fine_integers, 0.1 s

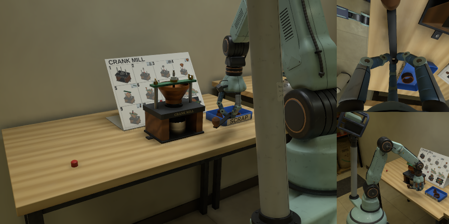R 368 -116 78, 1 0 -100, 97 -23 1, 14, tips 0 -14 147, 15 9 147, -12 7 146. Base. Camera -423 622 431, 82 -48 -31, -51 -86 -1
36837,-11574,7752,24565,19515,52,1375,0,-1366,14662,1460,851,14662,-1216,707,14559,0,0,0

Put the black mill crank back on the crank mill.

37624,-10217,12752,23520,20783,-137,0,0,299,13793,-577,-414,13359,556,-306,13418,9,-20,-5
